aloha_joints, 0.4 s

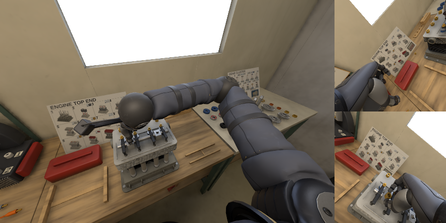R joints 96 26 -80 127 65 -96 94, 426 -4 287, -1 9 -100, 99 10 0, 9, tips 15 30 125, 15 64 126, 6 43 74, -10 40 66, -21 39 59. L joints 99 83 -73 110 98 -77 4, 470 372 350, -1 0 -100, -91 42 1, 43, tips 15 -7 125, 15 -87 126, 6 -43 74, -10 -40 66, -21 -39 60. Torso joints 682. Base. Head -23 39. Camera 129 -33 625, 72 -31 -63, -39 -92 0
[1.730, 1.448, -1.276, 1.921, 1.708, -1.351, 0.078, 0.44, 0.015, -0.007, 0.125, 0.015, -0.087, 0.126, 0.006, -0.043, 0.074, -0.010, -0.040, 0.066, -0.021, -0.039, 0.060, 1.679, 0.451, -1.392, 2.222, 1.129, -1.668, 1.645, 0.10, 0.015, 0.030, 0.125, 0.015, 0.064, 0.126, 0.006, 0.043, 0.074, -0.010, 0.040, 0.066, -0.021, 0.039, 0.059, 0.682, 0.000, 0.000, 0.000, -0.404, 0.678]

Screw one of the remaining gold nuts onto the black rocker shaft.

[1.728, 1.448, -1.277, 1.917, 1.710, -1.349, 0.074, 0.44, 0.015, -0.007, 0.125, 0.015, -0.087, 0.126, 0.006, -0.043, 0.074, -0.010, -0.039, 0.065, -0.021, -0.039, 0.060, 1.701, 0.407, -1.418, 2.159, 1.136, -1.686, 1.547, 0.10, 0.015, 0.030, 0.125, 0.015, 0.064, 0.126, 0.006, 0.044, 0.074, -0.010, 0.040, 0.066, -0.021, 0.039, 0.059, 0.682, 0.000, 0.000, 0.000, -0.401, 0.679]
